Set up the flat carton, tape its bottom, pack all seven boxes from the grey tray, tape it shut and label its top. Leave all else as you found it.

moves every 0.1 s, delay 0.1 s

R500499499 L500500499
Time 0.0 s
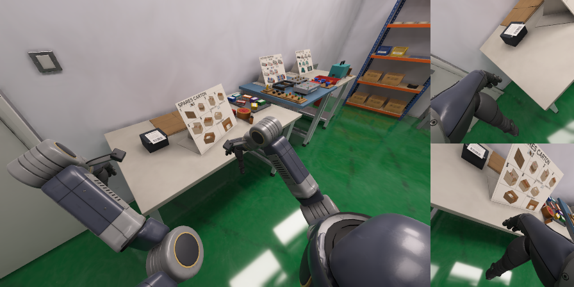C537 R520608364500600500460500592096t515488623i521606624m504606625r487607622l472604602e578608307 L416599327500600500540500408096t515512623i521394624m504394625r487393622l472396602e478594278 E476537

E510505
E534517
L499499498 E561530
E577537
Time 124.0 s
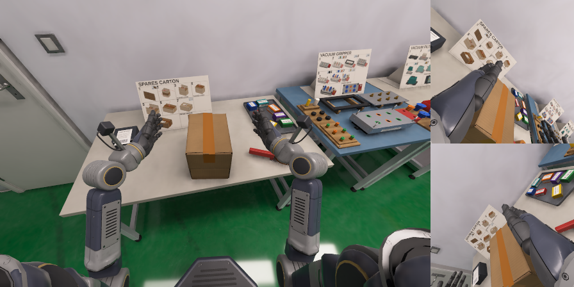C547 R523584352410509542543518589030t555604574i527644597m504653602r483645597l460623585e553633254 L464584349586510550551482416030t556396574i527357597m504347602r482355598l460377585e431632246 E497547

hold
hold
hold
hold
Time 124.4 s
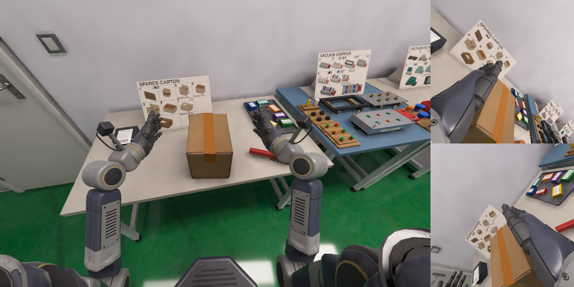C547 R523584352410509542543518589030t555604574i527644597m504653602r483645597l460623585e554633254 L464584349586510551552482416030t556396574i527357597m504347602r482355598l460377585e431632247 E497547

hold
Le491498499
Le484496498
Le480495498
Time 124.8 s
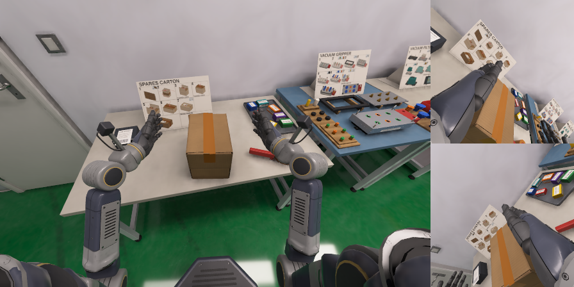C547 R523584352410509542543518589030t555604574i527644597m504653602r483645597l460623585e554633254 L464584349586510550551482416030t556396574i527357597m504347602r482355598l460377585e430632246 E497547

Le478494498
Le476492498
Le474490498
Le472488499
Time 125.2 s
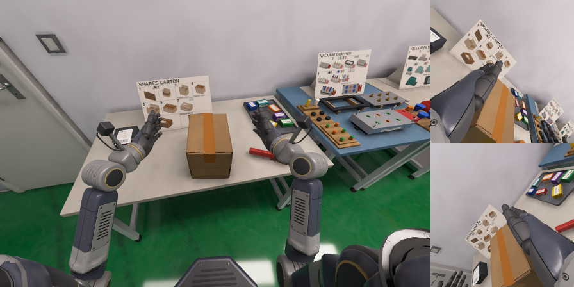C547 R523584352410509542543518589030t555604574i527644597m504653602r483645597l460623585e554633254 L464584349586510551552482416030t556396574i527357597m504347602r482355598l460377585e421629245 E497547

Le470486499
R500501499 L501501499e471485499
R494516504505500500500 L505517504505500500500e494497488
R488537509511500501500 L511537511510500500500e517510477
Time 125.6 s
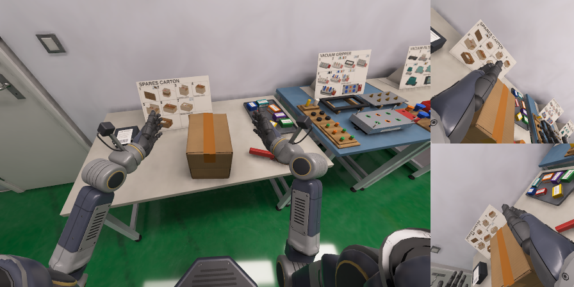C547 R522585353410509542543517589030t555604574i527644597m504653602r483645597l460623585e554633254 L464585349586510551552483416030t556396574i527357597m504347602r482355598l460377585e409623244 E497547

R485549511513500501500 L515548514513500501500
R485551511514500501500 L516549514514500501500
R487546511512500501500 L513544512513500500500
R489539510510501501500 L511538510511500500500
